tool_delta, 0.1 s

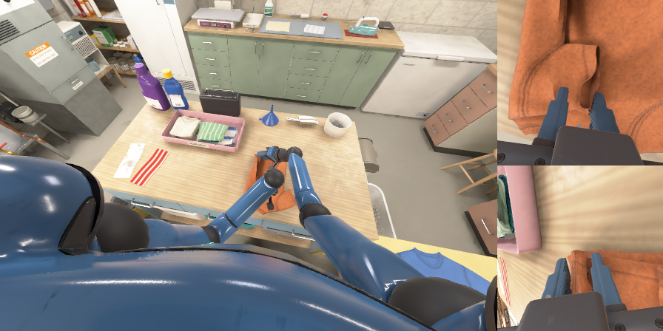R 72 771 547, -63 64 44, 70 71 -5, 27. L 66 767 317, -13 98 15, 98 15 -11, 29. Base. Camera 803, 0 85 53, 100 0 0

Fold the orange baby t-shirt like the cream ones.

R501499497500500500506 L499508499500500500515 B500500500
